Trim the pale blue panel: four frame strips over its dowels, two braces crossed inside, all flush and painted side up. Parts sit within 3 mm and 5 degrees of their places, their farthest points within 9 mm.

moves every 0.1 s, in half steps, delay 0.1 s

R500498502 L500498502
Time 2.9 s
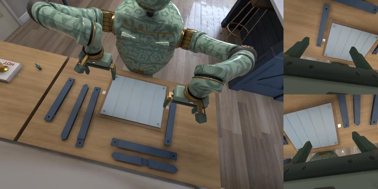C562 R468626336500600501402500518110e412585379 L552622298500600501402500519110e608586339

R500494502 L500494502
R500482502e503480508 L500482502e499474510
R500468504e505462512 L500468504e497454516
R500456506498500500500e507450515 L500452506498500500500e495442518
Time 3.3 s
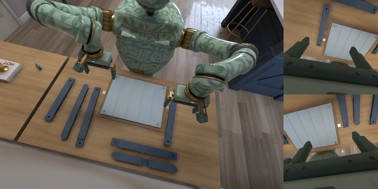C562 R467623336500600501402500518110e412583380 L552619298500600501402500519110e608584340

R502448504e509446515 L500446506e491442519
R500446502e511446513 L500446500e489444517
R500454500e509452511 L500454500e491452513
R500458500e507456510 L500460500e493458511
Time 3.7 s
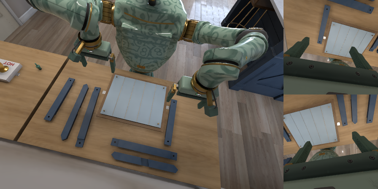C562 R468614336500600500402500518110e414572383 L552609298500600500402500519110e606571344

R500460502e507458508 L502462500e495460508
R500460500e507456508 L500460500e495458508
R500458500e507454508 L500458500e495456508
R500456500e509452507 L500456500e493454509
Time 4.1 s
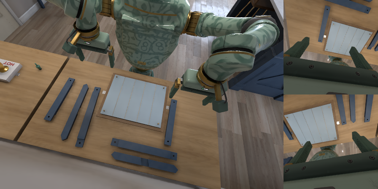C562 R468605336500600500402500519110e416562385 L552600298500600500402500519110e604561346

R500458500e509454507 L500458500e492456507
R500460500e506456506 L500460500e494460506
R500466500e504458506 L500466500e496464504
R500478500500500500500e502468504 L500478500e498472502
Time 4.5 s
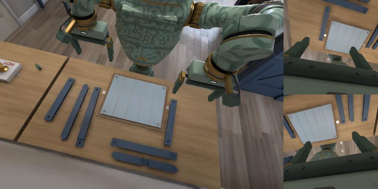C562 R468595336500600500402500518110e417552386 L552590298500600500402500519110e603552347

hold
L500500500
R500500498
L500496500500500500500
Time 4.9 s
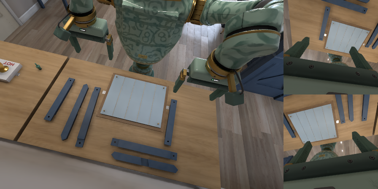C562 R468593336500600501402500518110e417548387 L552589298500600501402500519110e603549348

hold
hold
R502500502500500498500
R512502501502502494500
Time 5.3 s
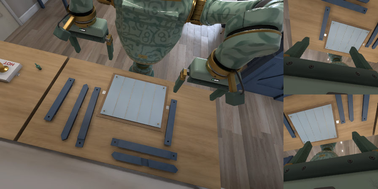C562 R468593336500600501402500518110e417548387 L552589298500600501402500519110e602549348

R522506500503504490500
R534508501503504484500e499510492
R548510500504506476500e497514492
R560510503506510469500e495524488
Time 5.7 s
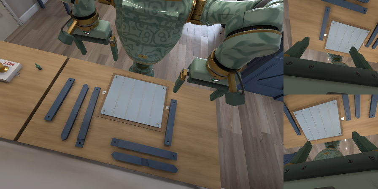C562 R473595336510599503403509521110e417550385 L552589298500600501402500519110e602548348

R571508505509514463500e495530484
R581502506513518455500e493538483
R589492507518522448500e493542483
R595480509526526444500e493548483
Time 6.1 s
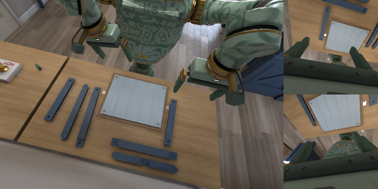C562 R490596336539592507413534534110e417556382 L552589298500600501402500519110e602548348

R599464506533532439500e493552483
R596448503543538433500e493558483
R586430497553542428500e491566485
R571412484564544425500e489572489
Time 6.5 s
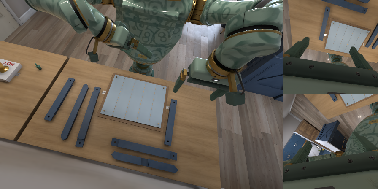C562 R510587337578562514446553566110e416567378 L552589298500600501402500519110e602548348

R550398470578544422500e495574488
R524392450592544421500
R492396428602542418500
R461412407612538415500
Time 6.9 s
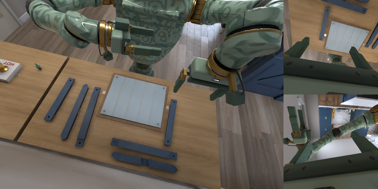C562 R519566329600504503497515599110e414581376 L552589298500600500402500519110e602548348

R427434385622534412500
R400468371629528410500
R381512367633522407500
R370560370635518403500
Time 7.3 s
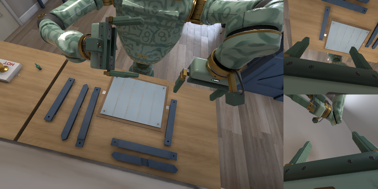C562 R502556303582460459500428570110e413599377 L552589298500600501402500519110e603548348

R365608384635516401500
R370650406633516401500
R386680431625518408500
R404696453616522421500
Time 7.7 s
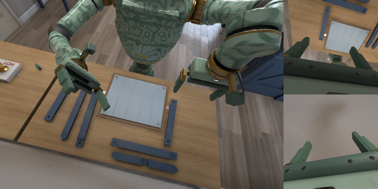C562 R475581281548478415441420487110e413616384 L552589298500600501402500519110e603548348

R420698474608526438500
R431690489597530458500
R436676503587532477500e510516499
R437662519581534488500e512510493
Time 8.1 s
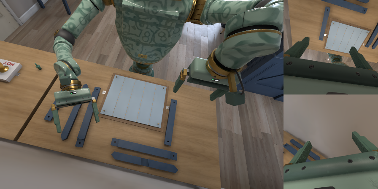C562 R458623276531531410412474461110e414625389 L552589298500600501402500519110e603548348

R438648535576534492500e509504491
R439630547568534497500e508500493
R444614556564532499500e508500493
R449598562558530502500e507500491
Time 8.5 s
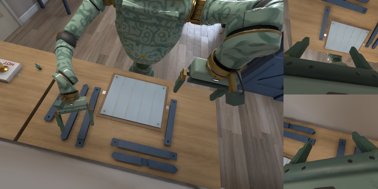C562 R445654284513573433403497477110e416627388 L552589298500600501402500519110e602548348

R453582564552528504500e507500491
R457568564548524504500e507500491
R461556563546520504500e507498491
R466546559540518503500e507498491
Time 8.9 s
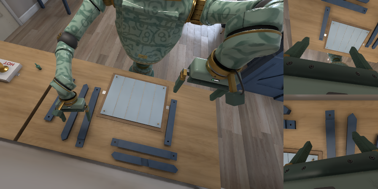C562 R435671298502593464400500496110e417627387 L552589298500600501402500519110e602548348

R472536552536516501500e507496491
R478530548532512500500e505496492
R483522541528508498500e506498494
R489516533522506498500
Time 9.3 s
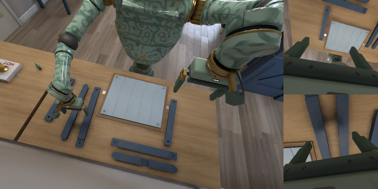C562 R429679309499599490400499507110e418627386 L552589298500600501402500519110e602548348

R492510523516506497500
R495504514510504497500
hold
R500500504
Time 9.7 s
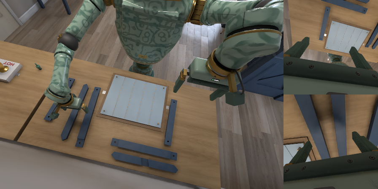C562 R428681313500600500401500510110e419626385 L552589298500600501402500519110e602548348

R500500502
hold
L500500502500500500497
L506510500500506500500
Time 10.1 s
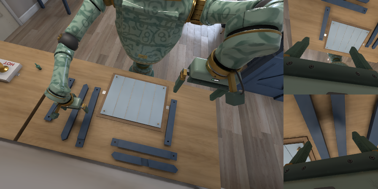C562 R428681313500600500401500510110e419626385 L552589298500600501402500519110e602548348

L514528495500514500494
L523556488500526500500
L535582481500538500492
L542600479500546500500
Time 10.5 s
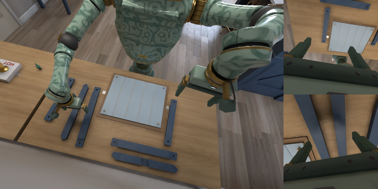C562 R428681313500600500401500510110e419626385 L556598296500600501406500533093e606553346

L546608476500550500493
L546610476500552500500
L546610476500552500493
L546612476498552500500
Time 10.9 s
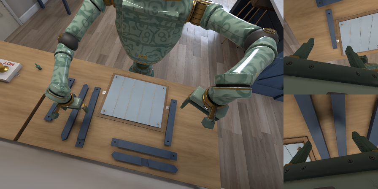C562 R428681313500600500401500510110e419626385 L566622291500600501425499566079e614570343

L546610476498552500493
L546610478498552500500
L546610476498552500493
L544608477498552500500
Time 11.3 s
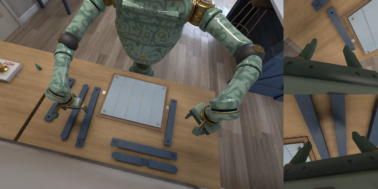C562 R428681313500600500401500510110e419626385 L576646286500600501456500590065e619587343

L544604479500550500497
L537586481498540500500
L525562486498530500500
L513532493498518498500
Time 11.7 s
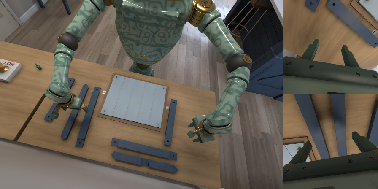C562 R428681313500600500401500510110e419626385 L585667281500600501487499599062e618600344

L504510498
L500500500
hold
hold
hold
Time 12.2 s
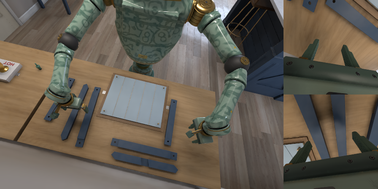C562 R428681313500600500401500510110e419626385 L586670281501600500493500600062e618602344

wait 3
B500501500
B499509498
L500498500 B498521496
L504498502500500502500 B496531494
R508496499500500502500 L508500501 B496533494
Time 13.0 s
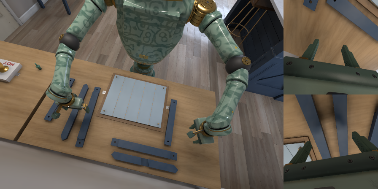C562 R429681314501600500401501511110e423626385 L587669280501600500493500600062e621602343

B497527495
B499515497
hold
hold
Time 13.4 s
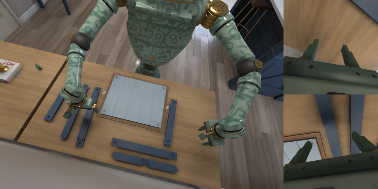C562 R442681314500600500401500512110e434626385 L599669278500600500495500600062e632602341

hold
hold
hold
hold
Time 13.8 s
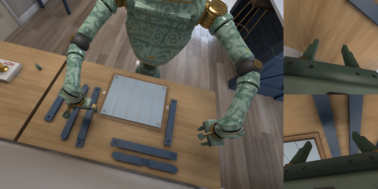C562 R440681314500600500401500512110e433626385 L598669278500600500495500600062e631602341

hold
hold
hold
R500518502500500500472
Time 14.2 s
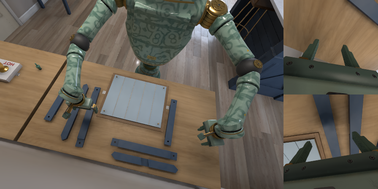C562 R440681314500600500401500512110e434626385 L598669278500600500495500600062e631602341

R500538504500500500460
R500552504500498500460
R502558504500498502479
R502554504
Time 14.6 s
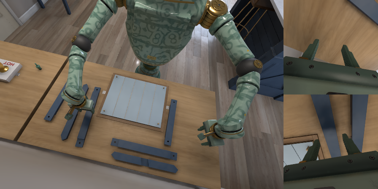C562 R440688314500600500401500512062e435629386 L598669278500600500495500600062e631602341

R500542502500500500500
R500522500
hold
hold
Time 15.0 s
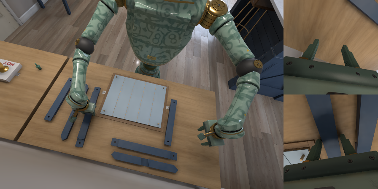C562 R441697314500600501401500511050e438631385 L598669278500600500495500600062e631602341

R500498502500500500474
hold
hold
hold
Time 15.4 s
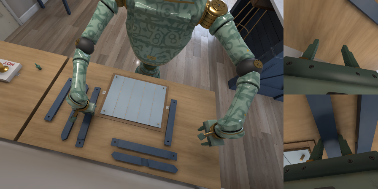C562 R441697315500600501401500511039e438631385 L598669278500600500495500600062e631602341

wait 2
R500478500
R500456500
R504434504498498500500
R513426511500494500500
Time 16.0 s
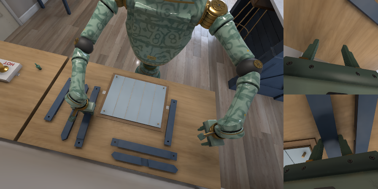C562 R441693315500600501401500511039e437630386 L598669278500600500495500600062e631602341

R530440524500484500500
R553464538500472500500
R577486556502460500500
R590496569502450500500
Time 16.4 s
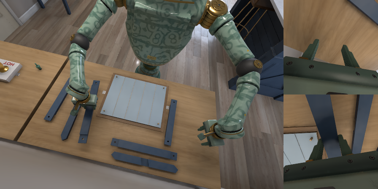C562 R447681319499600499400499499039e432629390 L598669278500600500495500600062e631602341

R598500577502446498500
R600502577502446498500
R600502577502446500500
R600500577502446500500
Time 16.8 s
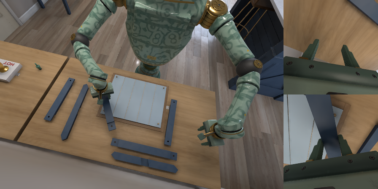C562 R467681334499600500407499462039e430633396 L598669278500600500495500600062e631602341

R602500576502446500500
R600502577502446500500e530524496
R600500577502446500500e537526491
R600500577502446500500
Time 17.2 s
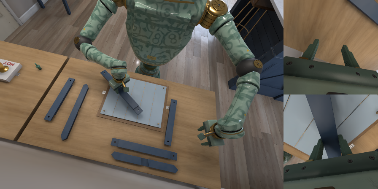C562 R488681351499600500430499429039e434637396 L598669278500600500495500600062e631602341

R600500575500446500500
R596500571500448500500
R579504562502456500500
R560510548502468498500e544524497
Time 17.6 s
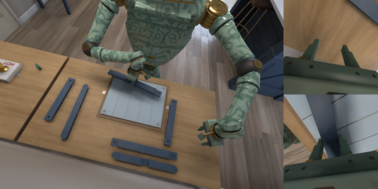C562 R509681366499600499463499407039e444641391 L598669278500600500495500600062e631602341

R534522527500482498500e531530516
R515530513500492500500e518528525
R504522506
hold
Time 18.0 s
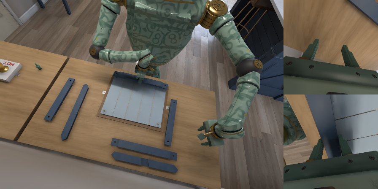C562 R518685373499600500479500402039e451647393 L598669278500600500495500600062e631602341

hold
hold
R498502498
R496506498502500498500
R496512498
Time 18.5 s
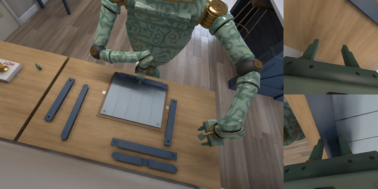C562 R518687373499600500479500402039e451647394 L598669278500600500495500600062e631602341

R498518500
R500520502498500500500
R500524500
R500526500
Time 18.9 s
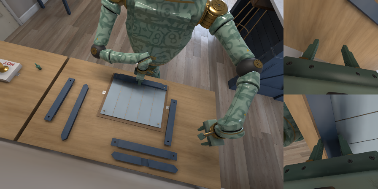C562 R518690373500600500480500402040e451649397 L598669278500600500495500600062e631602341

R500530500
R498524500
hold
R498510500
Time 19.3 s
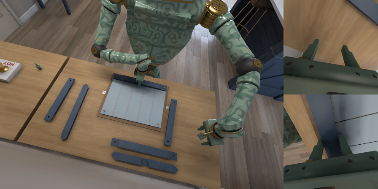C562 R518693373501600500480500402040e451650399 L598669278500600500495500600062e631602341

R498502500
R498500500
hold
hold
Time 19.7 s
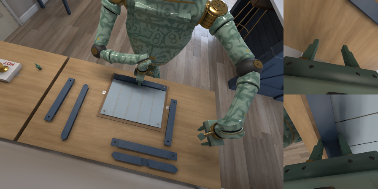C562 R518693373501600500480500402039e451650399 L598669278500600500495500600062e631602341

hold
R500500500500500502516
hold
hold
hold
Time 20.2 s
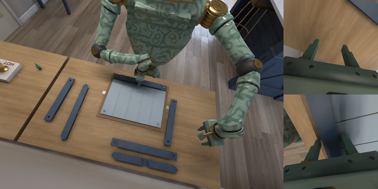C562 R518693373500600500480500402055e451650398 L598669278500600500495500600062e631602341

R500498502
R500484502
R498468500e497490484
R496448498500502500500
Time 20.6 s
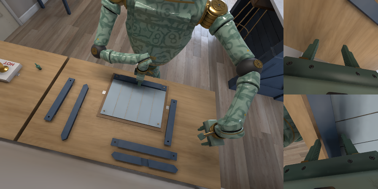C562 R518690373500600500480500402055e451650397 L598669278500600500495500600062e631602341

R494438498502508500500 L500500500500500500497
R483446493500516500500 L500510500500500500497
R471460488500524500500 L498522502500500500497
R459466485500536500500 L496536504
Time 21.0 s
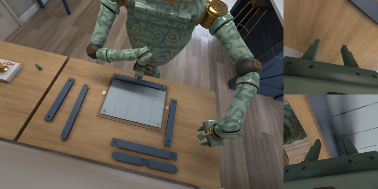C562 R515679372500600500472500404055e448643390 L598671278500600500495500600056e631603341

R452466480500544500500e456464495 L496544502
R450466480500544500500e456466501 L496540502
R454470481500540500500 L498528500
R465478487500530500500 L500516502
